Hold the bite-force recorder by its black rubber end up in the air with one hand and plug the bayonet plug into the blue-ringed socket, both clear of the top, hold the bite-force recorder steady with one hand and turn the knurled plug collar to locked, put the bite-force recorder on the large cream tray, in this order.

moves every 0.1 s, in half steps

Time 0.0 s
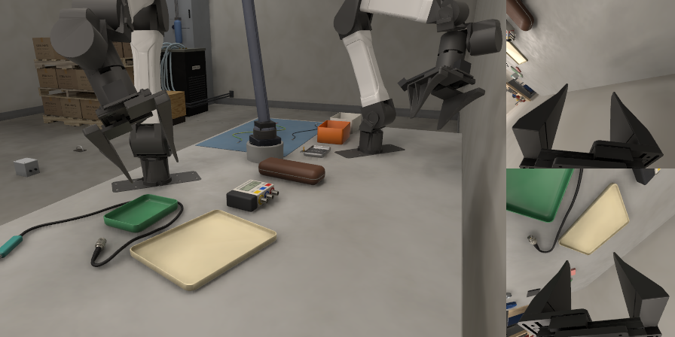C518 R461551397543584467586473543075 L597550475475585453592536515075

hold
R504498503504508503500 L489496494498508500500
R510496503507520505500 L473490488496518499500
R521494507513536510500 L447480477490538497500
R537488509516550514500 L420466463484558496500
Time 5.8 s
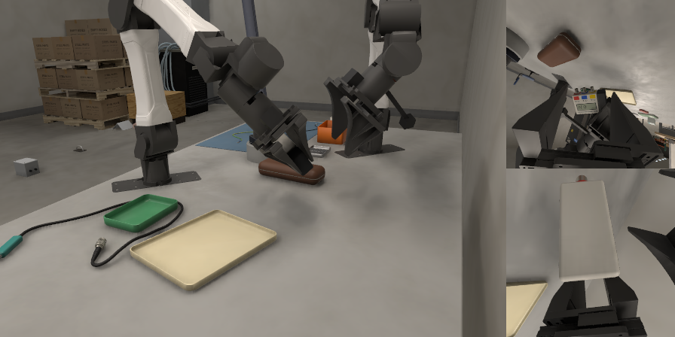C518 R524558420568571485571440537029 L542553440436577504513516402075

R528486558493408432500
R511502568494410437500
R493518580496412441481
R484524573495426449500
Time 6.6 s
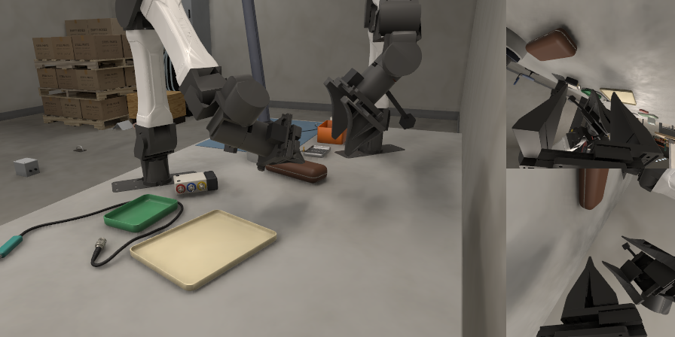C518 R525560434587540529514424563000 L542553440436577504513516402075

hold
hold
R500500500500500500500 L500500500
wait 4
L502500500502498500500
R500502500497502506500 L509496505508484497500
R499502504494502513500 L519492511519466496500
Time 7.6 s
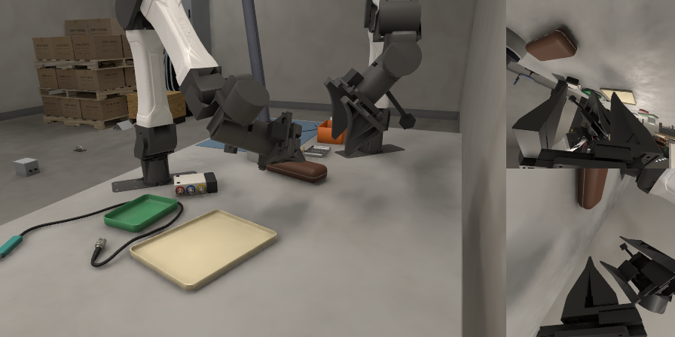C518 R525560434587539530511424565000 L542553440436577504514516402075

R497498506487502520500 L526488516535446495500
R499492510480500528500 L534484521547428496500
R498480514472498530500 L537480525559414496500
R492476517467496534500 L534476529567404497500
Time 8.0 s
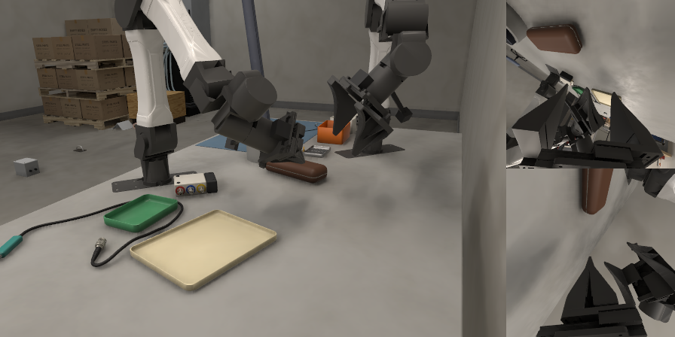C518 R525560436583548529517428568000 L545553441436577501536531412075

R477484523466494540500 L526470532573400498500
R460496529468490546500 L516466530577400500500
R441508534466486554500 L508464529581398501500
R424512536466482558540 L501462524582398503500
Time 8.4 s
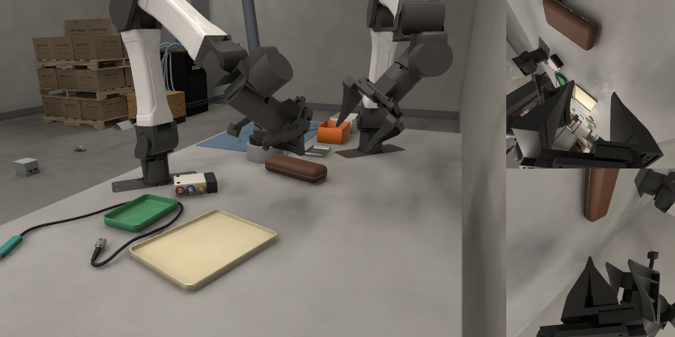C518 R525558440575561526523440576000 L548551443436577498564552443075

R412514541465478564540 L491458519584400505500
R400514539465474568540 L482458512586400506500
R388514537462468572538 L467456506588402508500
R379512532462462576500 L456458500591404510500
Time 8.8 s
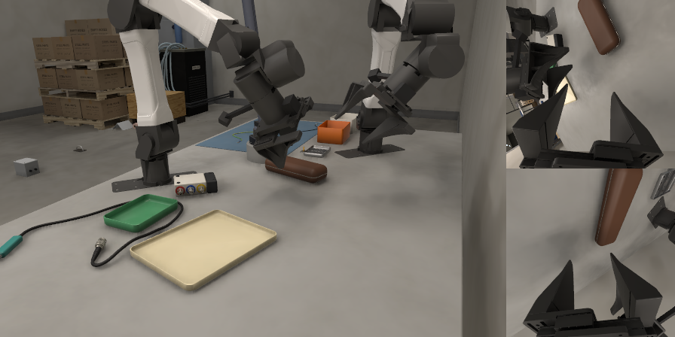C518 R515561448550583524526459587075 L547547446436577498577564502075

R368510521459456579500 L446460493595404511500
R363508510461450583500 L443466488599406511500
R359506497460446589500 L444474484604408510500
R354504490463442594500 L446484481608410508500
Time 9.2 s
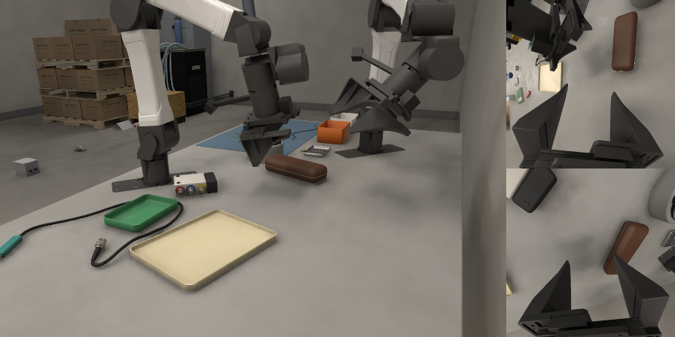C518 R502562453521596517518479596075 L542543445434575500566557549075

R349498484467438598500 L452496479608414506500
R351492480471438599500 L462504479604416504500
R372484475474442589500 L477510477594424503500
R395478474480448576500 L489512476581434501500
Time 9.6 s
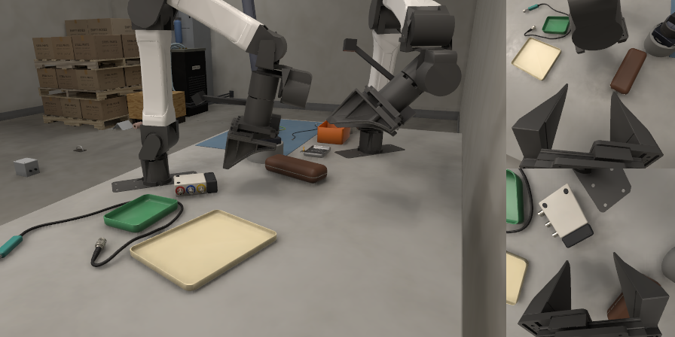C518 R484564453477597503496496600075 L537543443432573507539528588075

R418478477484458560500 L494516481566450501500
R436480479489468549500 L498518488552462501500
L499516494
R467490490
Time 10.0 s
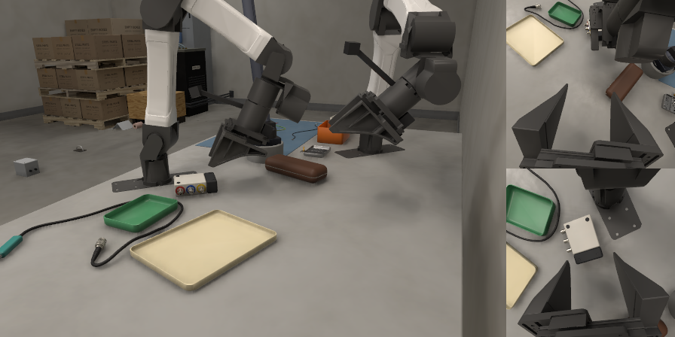C518 R475562451454588491479499598075 L536544439431571510517503598075

R475492493 L500510500
hold
hold
hold
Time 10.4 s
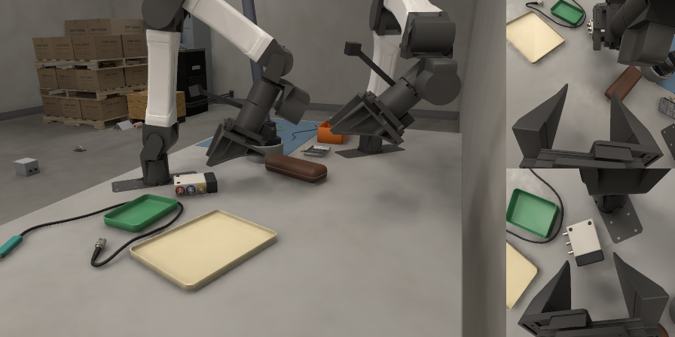C518 R474562451452587489477499597075 L536544439431571510514501599075

R491510491499488510500
R498526488499484508500
R500536486501480510500
R502546486501476508500
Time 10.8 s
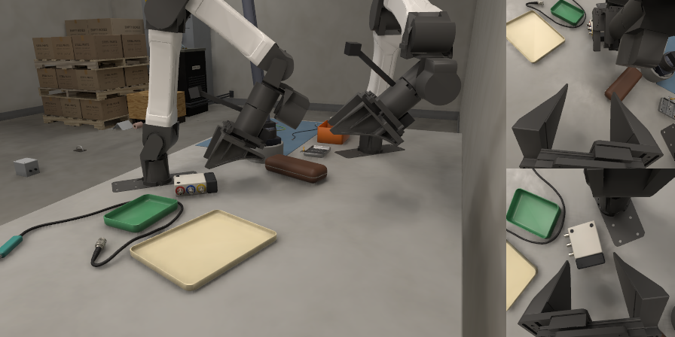C518 R473563450449585488474498596075 L536544439431571510514501599075

R504544486501478506500
R504540486499480506500
R504530488
R504524488497488504500
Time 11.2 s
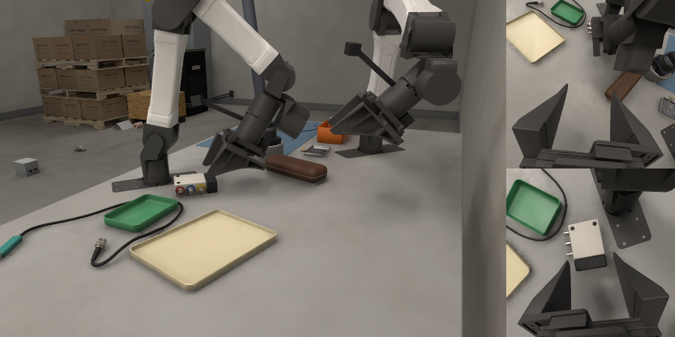C518 R473567449448584486468496595075 L536544439431571510514501599075

R501518490
hold
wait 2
R501518492498496502500
R503524490498500500500
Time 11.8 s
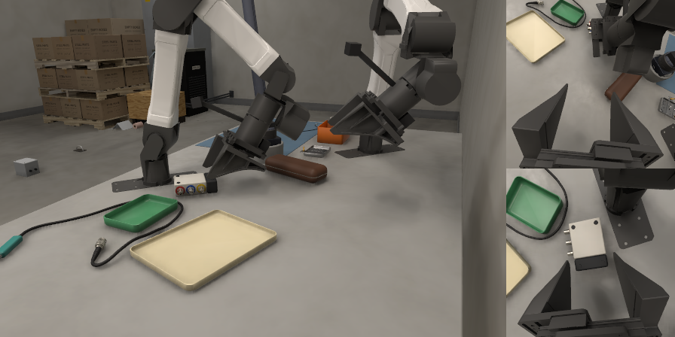C518 R473568449448584485467496594075 L536544439431571510514501599075

R503534490496502499500
R501544490496502501500
R501548492
R501548496
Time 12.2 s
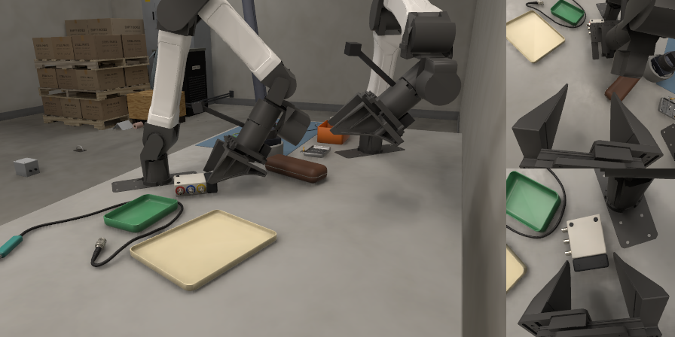C518 R473571449447584486468496595075 L536544439431571510514501599075

R500544498
R500538498
R500530500
R500522498498502500500
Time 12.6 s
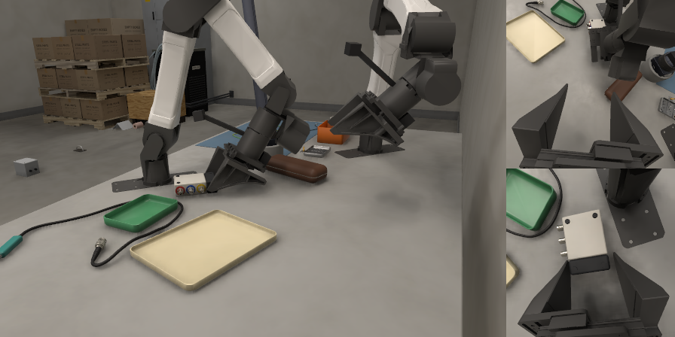C518 R473575449447584486468496595075 L536544439431571510514501599075

R500518498
hold
hold
hold
R498512500498500502460
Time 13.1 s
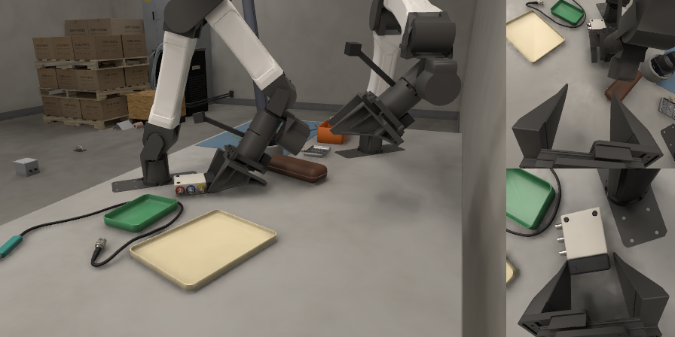C518 R473576449447584486468496595075 L536544439431571510514501599075

R498512500498500502460
R498512500498500502460
R498512500498502502490
R496508497498502502490
R492490497499502504490
R488466496499500506500
R492446497500502500500
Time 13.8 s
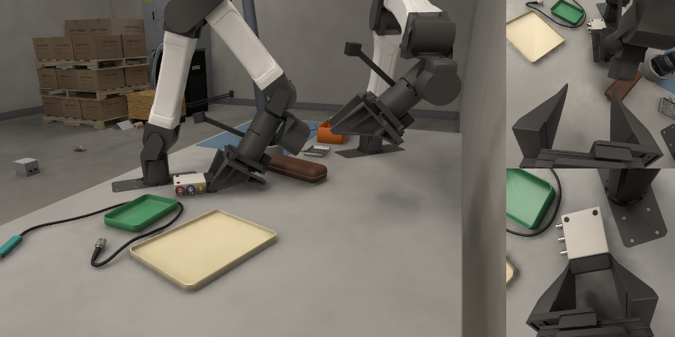C518 R473576449447584486468496595060 L536544439431571510514500599075

R500424498501504490500
R516402498502510470500
R532394500503514450500
R548402500505518434500
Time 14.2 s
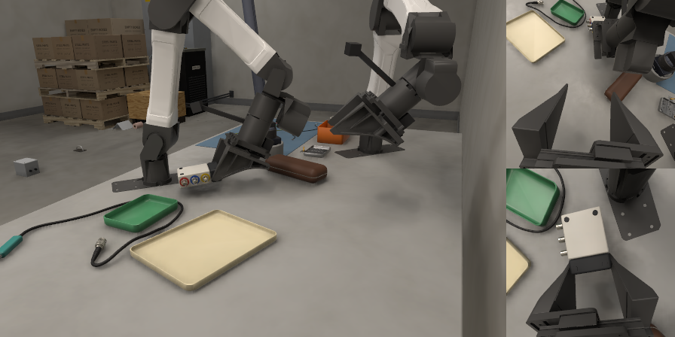C518 R477568448459590487470501595060 L536544439431571510514500599075

R562418504506520424500
R578442502507522420500
R601462497508522414500
R626472493507522406500
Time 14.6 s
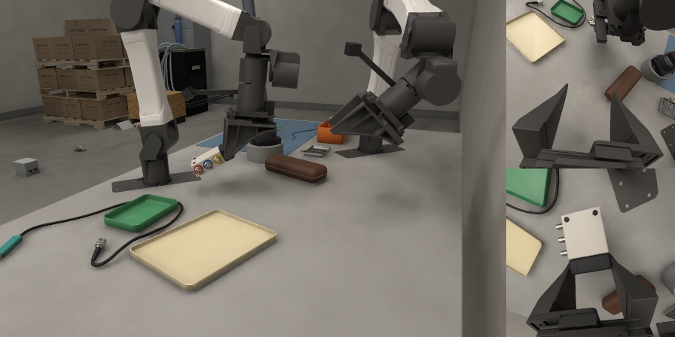C518 R485559448492599490480508598060 L536544439431571510514500599075

R643470489507522400500
R643454485508520398500
R636440480508520396500
R629422473508520394500
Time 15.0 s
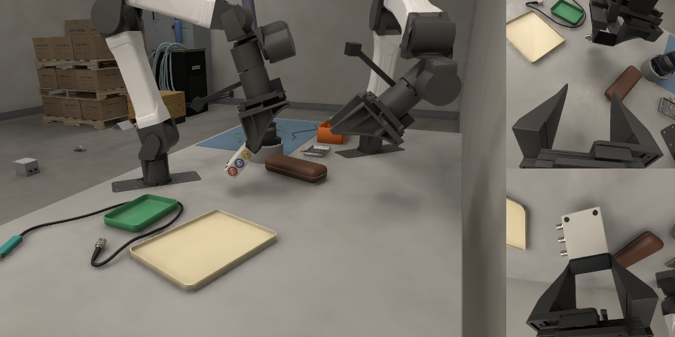C518 R499555446528595491492512599060 L536544439431571510514500599075

R623410468507518390500
R616416463505516388500
R608432460505514390500
R592462462503512404500
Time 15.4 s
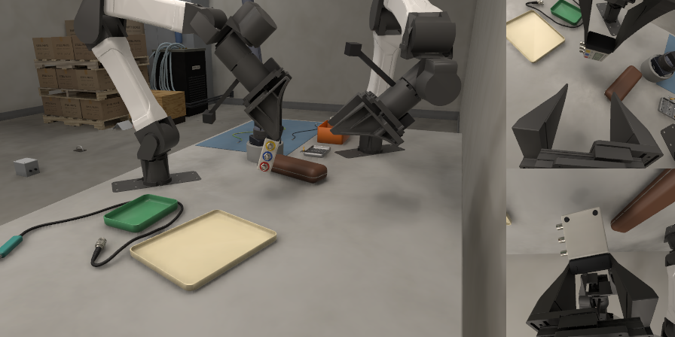C518 R513548441569572487510509599060 L536544439431571510514500599075

R575484468503508418500
R556492477501504434500
R542488486501502446500
R534476490
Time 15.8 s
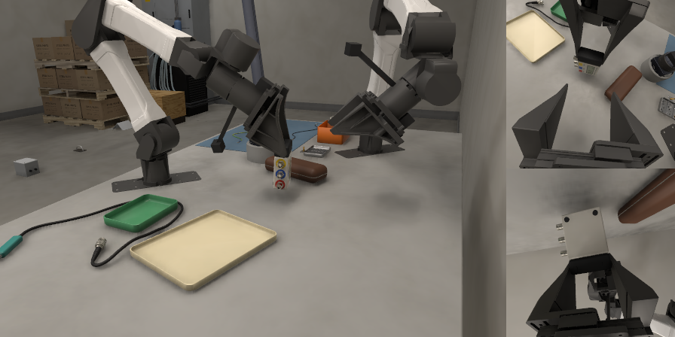C518 R517555437582556485517502599060 L536544439431571510514500599075

R529466492497500465500
hold
R523460495
hold
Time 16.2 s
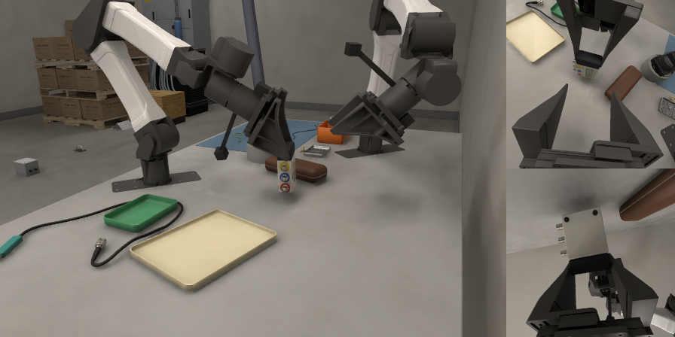C518 R518556436585550484518501598060 L536544439431571510514500599075

hold
R517482496498498484500
R517494496500498488500
R515502496
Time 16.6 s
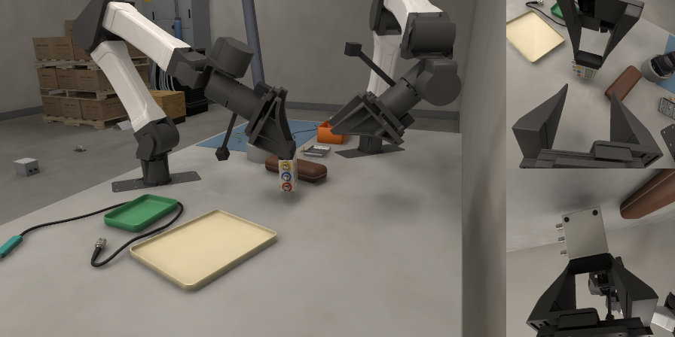C518 R519555436586549484518501598060 L536544439431571510514500599075

R515508496
R513510496
R510510497501498490500
R506510499501498494500
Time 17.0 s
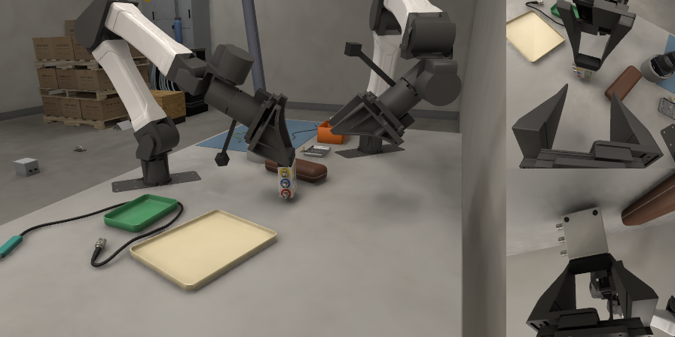C518 R518559436585550484518501598060 L536544439431571510514500599075

R504512503503498496500
R504508503
hold
hold
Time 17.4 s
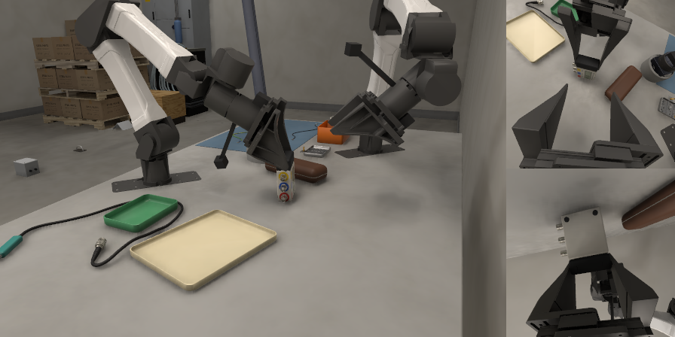C518 R518561436585551484518500598060 L536544439431571510514500599075

R504492503
R502484502503498496515
R502482502
hold
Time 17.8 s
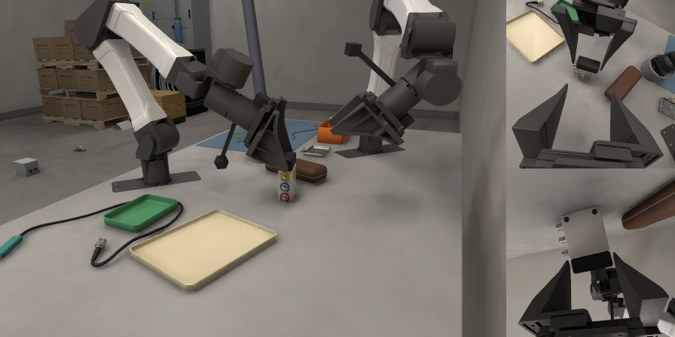C518 R518561436585550484518500598075 L536544439431571510514500599075

R502482502
R499482504
R491488505502500500500 L504506503506496503500
R479490507503500506500 L506502501502498500500
R464480511505498509500 L506502501500498500500
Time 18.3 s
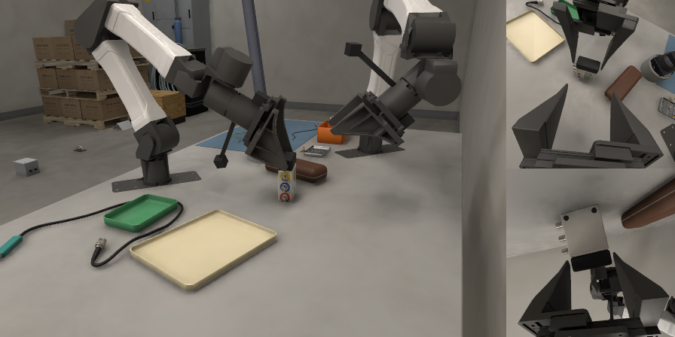C518 R517560436585550484518500598075 L536544439431571510514500599075

R452466514506500513500
R439448500512506518500 L500502500
R432438483517512524500 L494502497
R419452445529526538500 L480506497
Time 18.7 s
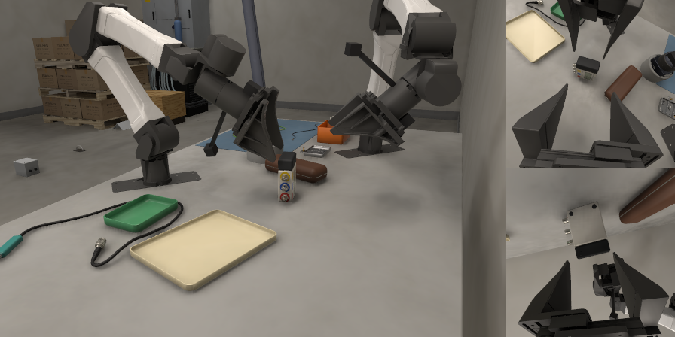C518 R511554435582554482522499598075 L536544439431571509514501599075

R403482414543540554500 L466508497502498500500
R385518396554548564500 L458514496502500500500
R369546396559550569500 L450516497504502501500
R354558412562546567500 L450518495
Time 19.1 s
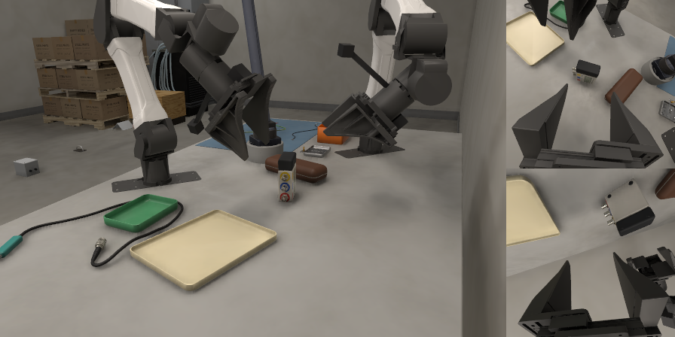C518 R499550416562574473548491587075 L532544439431571510515501599075

R347556425562544565500 L453518492506500503500
R344544431560542563500 L453516488
R337536434556542560500 L451516487507498505500
R327528438556542562500 L452514485505500507500
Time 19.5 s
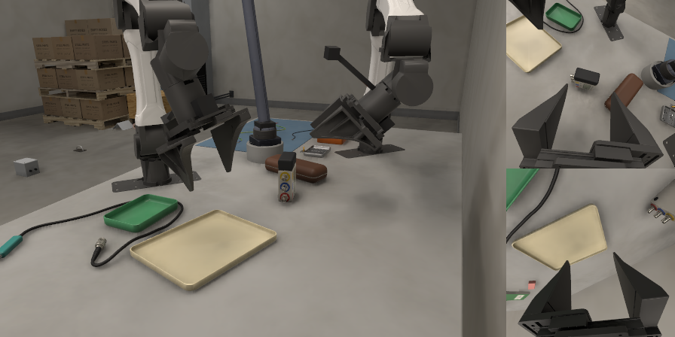C518 R482557402537591483569485571075 L527545439431572512517500599075

R319526447556542560479 L452514485505500507500
R319528453559544558500 L461534491506500501500
R324532460557546556500 L468554496507502493500
R343534469554542550500 L472564498507502491500
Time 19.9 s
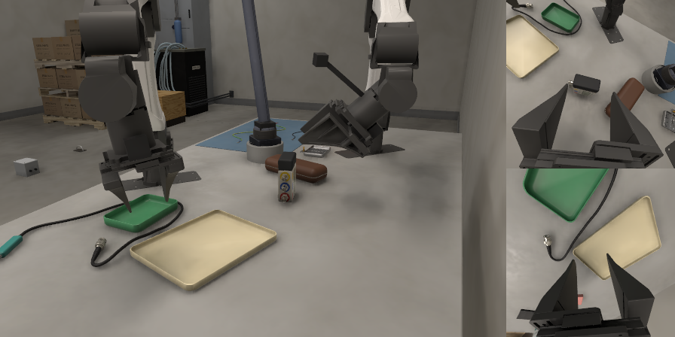C518 R455562388510600502589490545054 L521548439431571514518498598075

R366534478547534543500 L476568499508502489500
R395526488536526533500 L482566502508502489500
R422518496529518524500 L488556502508500489500
R447508501520512517500 L492544503
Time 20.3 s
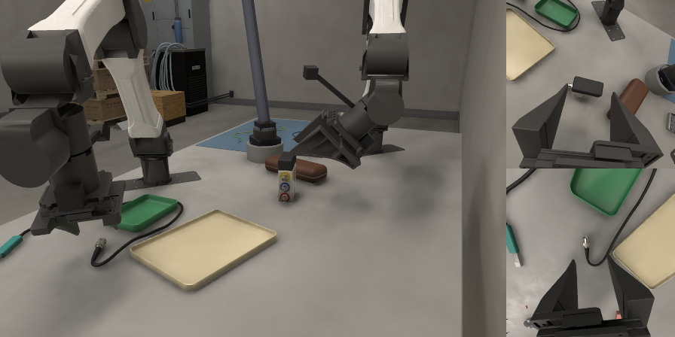C518 R440568383497598518595497531054 L518553439433572517520495598075

R467500502515508512500 L494536503
hold
hold
hold
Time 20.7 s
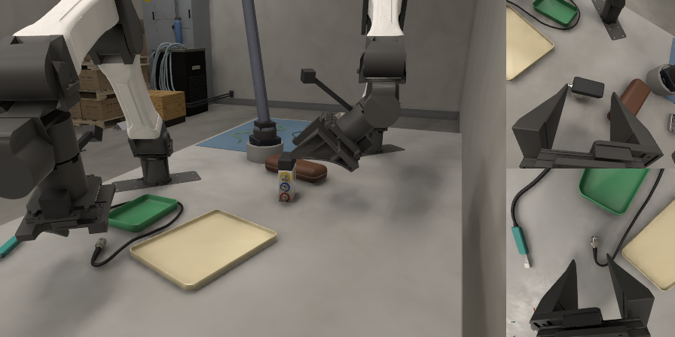C518 R436568382494597522596500528054 L517555439433573517519495598075

R489502505 L500528502505500495500
hold
hold
R495506509509510507476 L497526504501502494500
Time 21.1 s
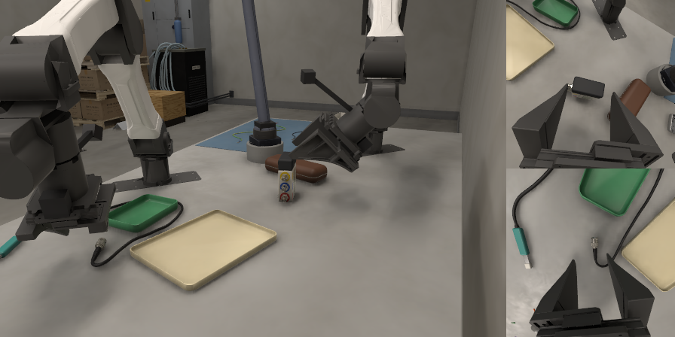C518 R436568383494597523596500528054 L517555439433573517519495598075

R502508518513516508500 L496526503497504496500
R506512533521522511500 L491532505495508495500
R506520545528524514500 L487540504495510493500
R503530539530522514500 L485542506493510493500
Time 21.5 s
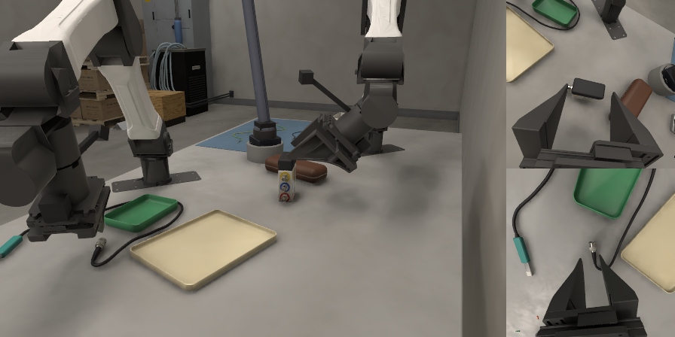C518 R437569385494596528598500520030 L516556439434573517521496598075

R498538528528518514500 L483544506493510493500
R496540516525512511500 L487540504493510493500
R495534507 L489536505
R494522499511502508500 L496534503497508496500
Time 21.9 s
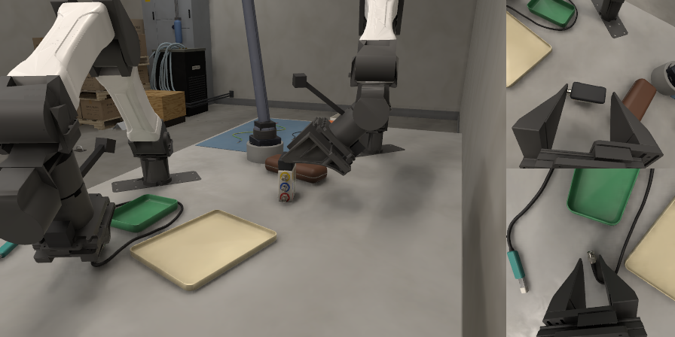C518 R438575388493592538599501515030 L514557439435574517524499597075

R494512499 L497532504
hold
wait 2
R494508499507496505500 L495528505500504500500
R492512497508490503500 L491528505500504502500
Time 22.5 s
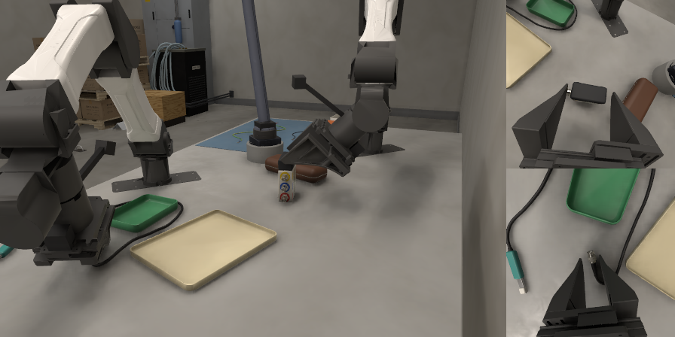C518 R438575387493592538599502515030 L514558439435574517524500597075

R492516497510488501500 L489534507499504504500
R494518497510486501500 L489538509501504506500
R496516497510486501500 L489540509
R496514497510486503500 L489538509
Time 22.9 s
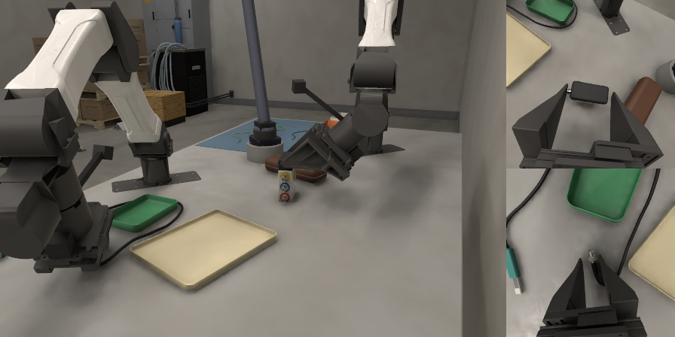C518 R437577387492592540598501517030 L514561439435574516524500597075

R498510500 L487530506
L487524506
R498510502
L489516509503504504500
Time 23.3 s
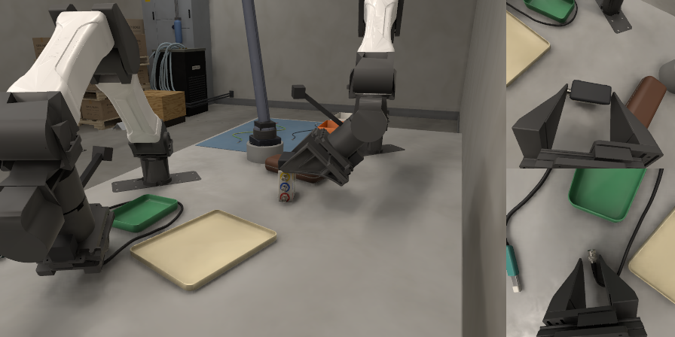C518 R437577386491591540598501520030 L514562439434574516525501597075

hold
hold
R506516503508508499500 L493510505509502505500
R513522506511518495500 L498504502511500508500
R516534504509520495500 L500510502
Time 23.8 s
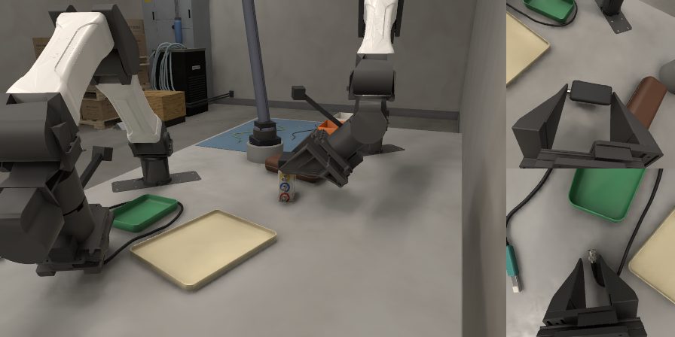C518 R437577386491591541598501518030 L513563439434573516524500597075

R516546502507518495471 L500516502509500507460
R516548502 L500514502505500507460
L500514502505500507460
R506546499504508499500 L500514502505500505490
R504544499502506498500 L500508502503500504490
R503524496498502498500 L496484503501502506490
R501504494492498497500 L490454501497502510500
R509484491485488490500 L484430486486502516500
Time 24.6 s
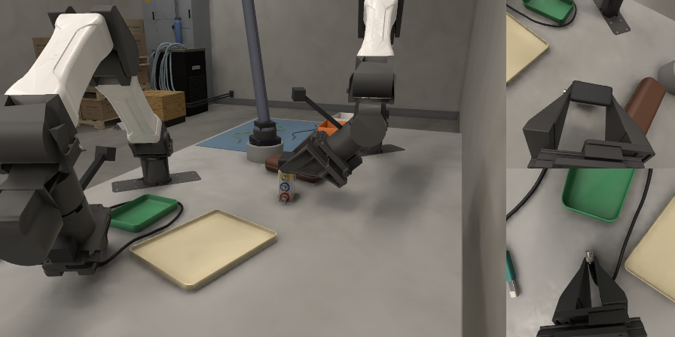C518 R439577387495591542599499514013 L513563439433572517524500597060

R521466491476476483500 L475406464470504526500
R539446495466458469500 L462380434448506541500
R557426498457440460500 L450360408426512555500
R575410500450426449500 L442352393406518566500
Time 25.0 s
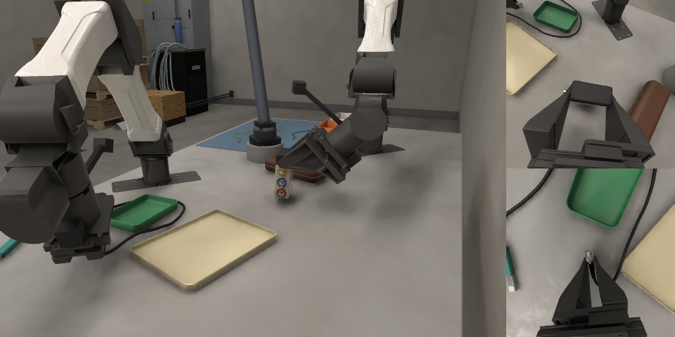C518 R441573388497594534596494527013 L511559435428569511524510597060

R586408506447416444500 L436356388392526570500
R589414516449412441500 L439376395386530569500
R585426528451410441500 L447406402382534565500
R581436545453406443500 L460448410383536559500
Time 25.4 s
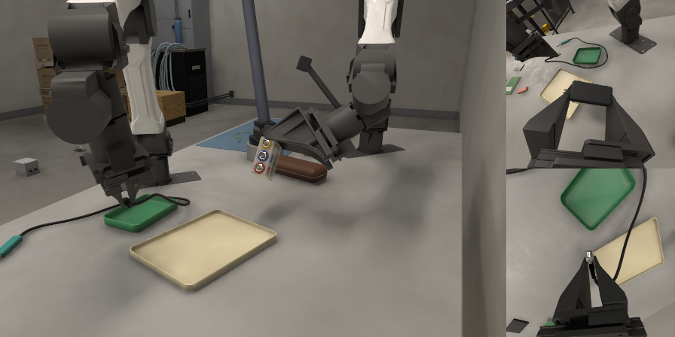C518 R452560391510599513577484562013 L504544420413549492523555580060

R577448561455404444500 L475484416386534551500
R572458580457400446500 L499500421387530545500
R570470594457398446500 L520496426383528543500
R574480597455398445500 L533482438381528543500
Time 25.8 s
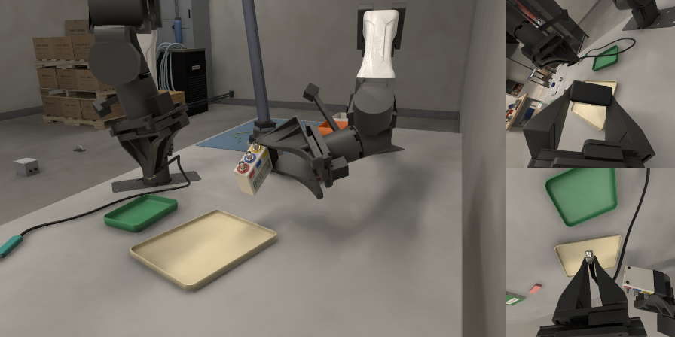C518 R460553403529596503540485590013 L501549410405528486518585549060

R580484592453400443500 L534472458378530540500
R595474575449404441500 L517474494378540536500
R609458557446408436500 L494488531379548532500
R624422537441414431500 L471506567383556527500
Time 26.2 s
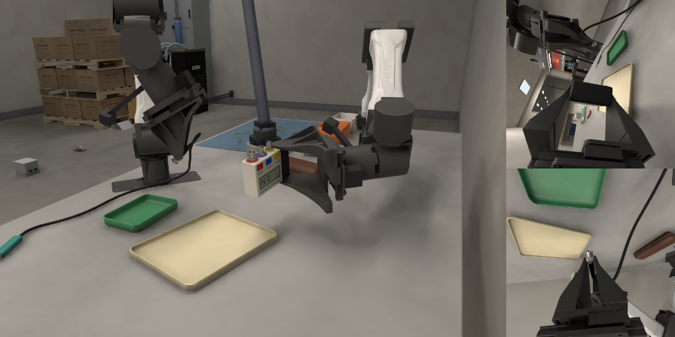C518 R469550417549587502497499600013 L504550405401507488507600506060

R630392526437420429500 L460526587390560524500
R622380523442430434500 L448538598403558519500
R606382522451442441500 L446542598417552515500
R584394517460456452500 L457540579436542512500
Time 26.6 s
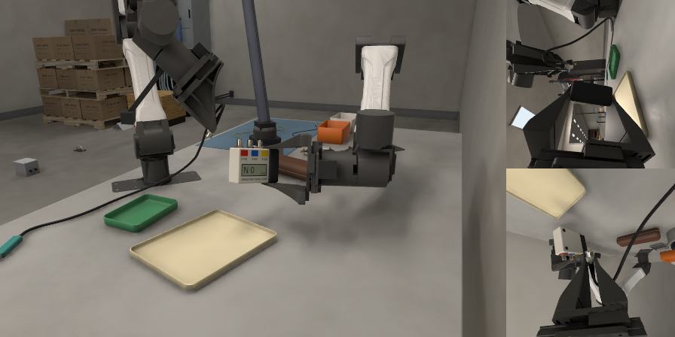C518 R484538422570572503468527591013 L498554415401498511495594467060

R565408509469468461500 L474534555453530508500
R548430504476478470500 L487530535
L493526521479512503500
hold
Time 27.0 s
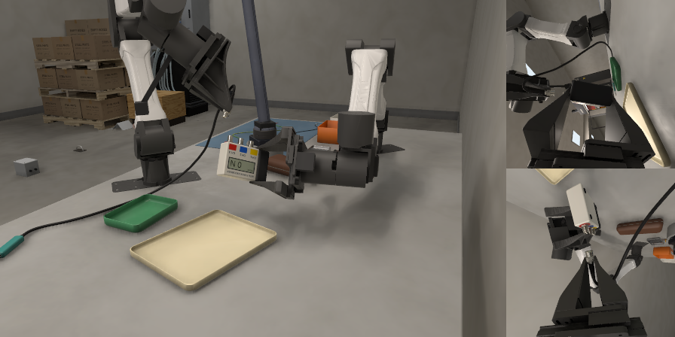C518 R490531424577564506462538585013 L495556421402498521488587453060

R521464497
hold
hold
R520488487491496495500 L503512494496498499500
